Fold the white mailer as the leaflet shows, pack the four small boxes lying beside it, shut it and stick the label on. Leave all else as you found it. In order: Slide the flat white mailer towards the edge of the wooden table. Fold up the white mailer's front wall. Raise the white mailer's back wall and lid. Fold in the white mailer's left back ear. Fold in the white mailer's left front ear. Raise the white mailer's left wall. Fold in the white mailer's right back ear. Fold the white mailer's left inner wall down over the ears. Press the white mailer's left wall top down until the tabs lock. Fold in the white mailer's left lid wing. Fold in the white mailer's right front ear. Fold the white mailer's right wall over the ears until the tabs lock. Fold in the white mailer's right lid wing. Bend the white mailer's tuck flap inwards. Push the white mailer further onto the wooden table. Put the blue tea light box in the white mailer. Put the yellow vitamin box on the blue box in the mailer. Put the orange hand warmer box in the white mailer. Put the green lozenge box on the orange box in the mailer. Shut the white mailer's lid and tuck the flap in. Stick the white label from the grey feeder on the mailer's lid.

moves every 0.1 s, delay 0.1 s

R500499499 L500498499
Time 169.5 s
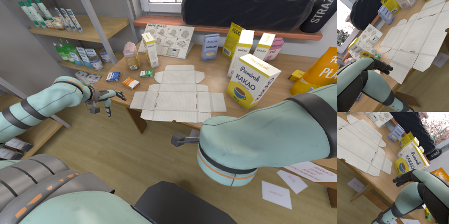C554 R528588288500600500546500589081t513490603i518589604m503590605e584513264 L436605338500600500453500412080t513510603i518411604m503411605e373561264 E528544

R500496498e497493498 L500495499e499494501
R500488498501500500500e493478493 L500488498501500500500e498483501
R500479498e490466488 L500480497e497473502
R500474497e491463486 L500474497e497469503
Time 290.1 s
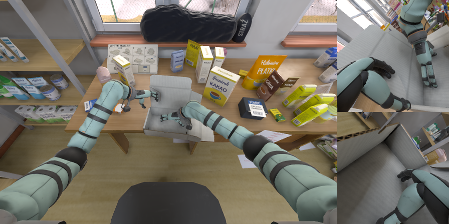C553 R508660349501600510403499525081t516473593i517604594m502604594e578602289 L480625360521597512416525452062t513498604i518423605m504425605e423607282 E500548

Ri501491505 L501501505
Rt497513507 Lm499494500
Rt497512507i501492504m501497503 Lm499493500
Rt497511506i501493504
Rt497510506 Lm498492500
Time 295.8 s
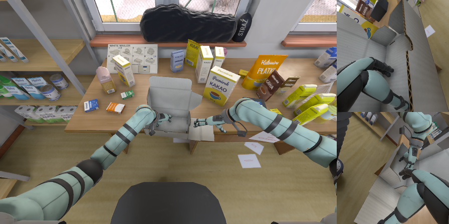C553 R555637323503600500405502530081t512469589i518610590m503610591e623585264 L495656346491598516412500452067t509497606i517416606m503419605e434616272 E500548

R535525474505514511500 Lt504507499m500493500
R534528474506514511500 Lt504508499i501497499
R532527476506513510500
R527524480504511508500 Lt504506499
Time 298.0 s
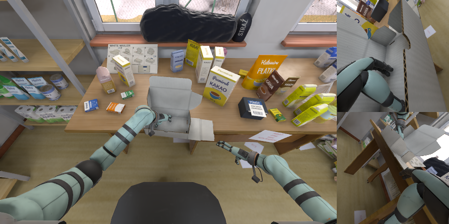C553 R580672307474594523431465563081t512469589i518610590m503610591e616604220 L495656346492598516412501452077t509505604i517413605m503417605e434616272 E500548

R480502519500501499500
R482493517
R489481510
R495471503
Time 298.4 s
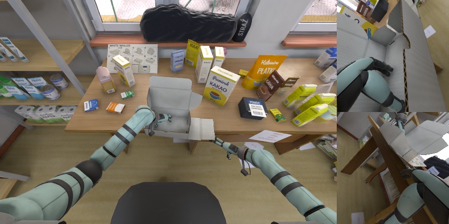C553 R573671314475594523431466564081t512469589i518610590m503610591e613607227 L495657346492598517412501452078t509506604i517413605m503417605e434616272 E500548

R496466500m501501500
R493466499500499500500t501502503i500497502m501498502
R489468502500497500500t500504504i500496503m500498501
R485468506500496500500t500510507i499492505m500496502
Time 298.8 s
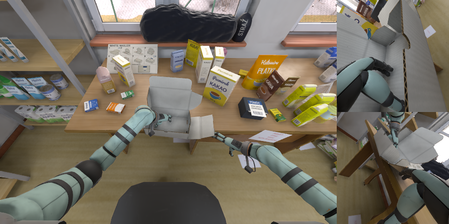C553 R570657314475594523430466563081t513469590i518609591m503609592e621599227 L495657346492598517412501452078t509506604i517413605m503417605e434616272 E500548

R483469509500494501500t500520511i499486508m500493503
R481471512500492501500t501530513i499479509m500489504
R480474515500490500500t502529510i500481506m500490503
R479476518500489500500t502522506i500486504m500493503
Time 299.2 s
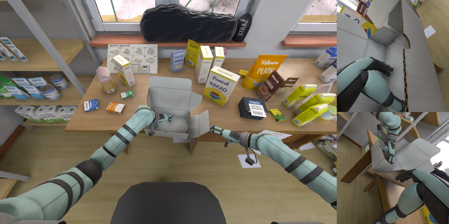C553 R563644318473594521424466555081t513491602i517592600m503599596e625593234 L495657346492598517412501452078t509506604i517413605m503417605e434616272 E500548

R477479520500488500500t501515502i500492502m500496502
R476482520500487500500t500513500i500491503m500493504
R475486520499486500500t499500499i500498502m500496503
R476489521499486500500t499488499i500503503m500496505
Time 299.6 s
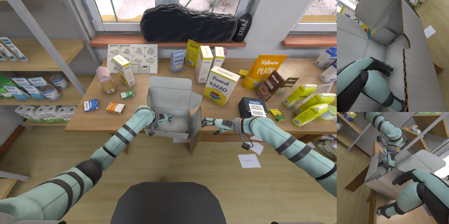C553 R553636325469594515415466540060t514513606i517579603m503591600e624592248 L495657346492598517412501452078t509506604i517413605m503417605e434616272 E500548

R476492520499486498500t499473495i501514498m500503502
R476495518499487496500t499476495i501513497m500506501
R477497516499489494500m500507500
R478499514499491493500t500496500i500502501m500500502
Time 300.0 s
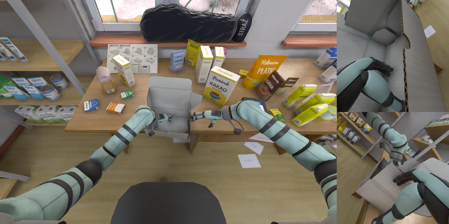C553 R543633333471595507407470522081t513489602i518590603m503593603e617593265 L495657346492598517412501452078t509506604i517413605m503417605e434616272 E500548

R479501511498495493500t500501501m500497502
R480503509498499493500t500501501i500500501
R482507508499500493500t500505502i500495502m499497501
R485510507499500493500t500509503i500494502
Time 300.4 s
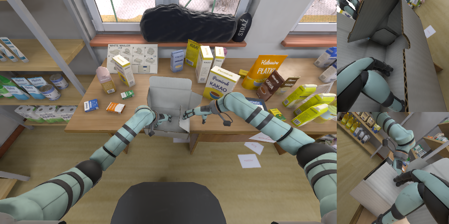C553 R534634337481598503403480516081t513488602i518592603m504588605e610591277 L495657346492598517412501452078t509506604i517413605m503417605e434616272 E500548

R487512505499501493500t500522504i499485504m499494501
R490514504499501492500t501536503i499478504m500489501
R492514503499500492500t502541498i499473502m500484499
R495514502499500493500t501526497i500482500m500488499
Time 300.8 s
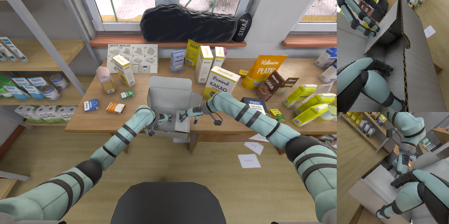C553 R530640339492600502402492516052t513513607i517575608m504580606e604592282 L495657346492598517412501452078t510506604i517413605m503417605e434616272 E500548

R497514501499500494500t502520492i500481496m500487498
R499513500499500495500t499485498i501500497m500494500
R499513499t499476498i501506497m500501501
R499512499500500498500t499483499i501499497m500496500
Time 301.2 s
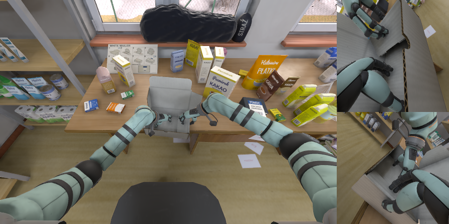C553 R529645339500600501401500516031t513522604i517565606m504567605e601592285 L495657346492598517412501452078t509506604i517413605m503417605e434616272 E500548

R500508500t500490499i501504498m499501500
R500506500501500498500t500499500i500504499m499501500
R499505500501500498500t500500501i500506500m499503500
R499505501501500498500t500501501i500502501m500503500
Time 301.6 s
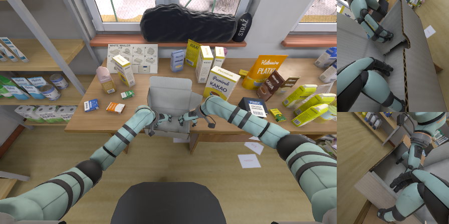C553 R529648339502600502401502516050t513507604i518570603m503569605e600593285 L495657346492598517412501453078t510506604i517413605m503417605e434616272 E500548

R499505501501500498500i500500502
R499505501502500498500t500504500i500495501
R499505500502500497500t500506500i500498501
R499505500502500496500
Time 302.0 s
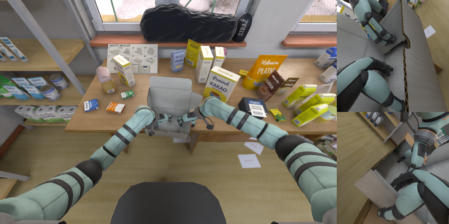C553 R528650339505600505401504516048t512510604i518569605m503572605e599594285 L495657346492598517412501453078t510506604i517413605m503417605e434616272 E500548

R499505500502500496500t500501500i500499500
R499506500502500497500t501505500i499494500m500497500
R498508501502500497500
R498510501502500497500t500506499i500495500m500497500
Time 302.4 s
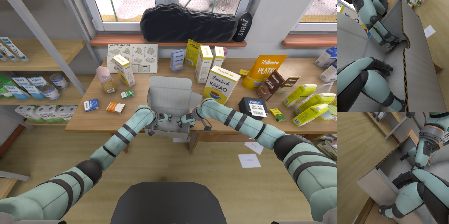C553 R528653339510599508402509517042t513514604i518567605m503571605e598594285 L495657346492598517412501453078t510506604i517413605m503417605e434616272 E500548

R500507500501500497500t500505499i500495500m500497500
R501502500499500497500t500504499m500496500
R502500500499500496500t500503500i500496500
R502500500499500496500t500503500i500496500m500497500
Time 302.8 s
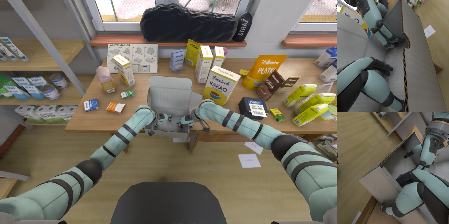C553 R528655339515599508402513517033t513519604i517562605m503567605e597595285 L495657346492598517412501453078t510506604i517413605m503417605e434616272 E500548

R502499500499500497500t500503500i500495500m500498500
R503499500500500497500i500494499m500498500
R503500500500500497500t500503500i500494499
R503500500499500497500
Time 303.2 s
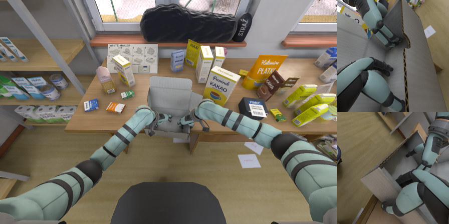C553 R529654339519598508403518517030t513522604i517564606m503565605e596594286 L495657346492598516412501453078t510506604i518413605m503417605e435616272 E500548

hold
hold
hold
R502500500500499503500
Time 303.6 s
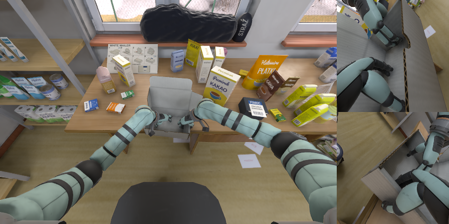C553 R529654338521597507403520517028t513523604i517564605m503565605e596594287 L495657346492598516412501453078t510506604i518413605m503417605e435616272 E500548

R503500500501499505500
R503499501501500504500
hold
hold
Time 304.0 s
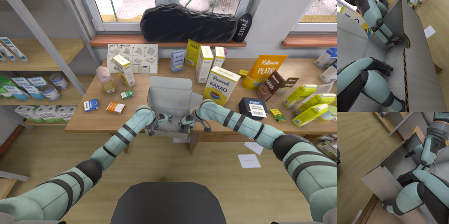C553 R529654338516598509402514516028t513524604i517564605m503565605e598594285 L495656346492598516412501453078t510506604i518413605m503417605e434616272 E500548

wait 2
R500499500
hold
Rt500502499i500492499m500497499
Rt500503499m500496499
Rt500502500i500495500m500498500
Rt500500501i500499500m500501500
Rt500507499i500492499m500497500
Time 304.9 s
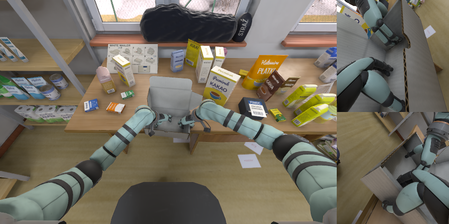C553 R529654338516598509402514516027t513524604i517563606m503564605e597594285 L495657346492598516412501453078t510506604i518413605m503417605e434616272 E500548

Rt502521492i500482495m500492498
Rt504533484i499473491m501486496
Rt504532483i499473490
R500499501t504533483i500474491m501487496
Rt505531483
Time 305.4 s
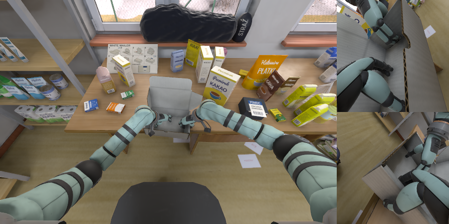C553 R530655338516598509402514516014t513530603i516555604m504556603e598594285 L495657346492598517412501453078t510506604i517413605m503417605e434616272 E500548

Rt504529484m500495499
Rt504530483i498485494m500495499
hold
Rt504531482
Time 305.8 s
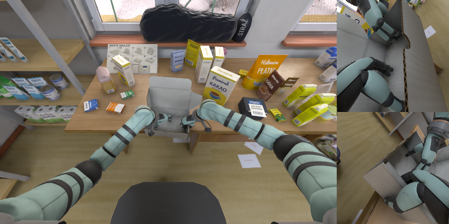C553 R530655339516598509402514516004t514532602i519548603m504550602e597594285 L495657346493598517412501453078t510507604i517413605m503418605e434616271 E500548

hold
hold
R497499500501500507500
R499500500502500514500
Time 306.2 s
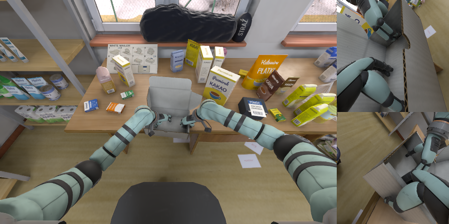C553 R530655339514599509402513516004t513533603i517548603m504550602e597594285 L495657346493598517412501453078t510507604i517413605m503418605e434616272 E500548

R500501500502500516500
R500502500502500514500t504530482m500495497
R498504501502500509500m500494497
R497506501501500504500t505528483i500484492m500493496
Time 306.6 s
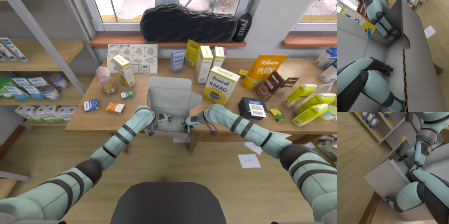C553 R531655338494599512402492517004t513535602i517550604m504551603e601598278 L495657346492598517412501453078t509507604i517413605m503417605e434616272 E500548

R497508501500500502500
R497510501500500502500i501481491m500494498
R497512502500500502500
R497514502499500502500t504521489i502485493m500495498
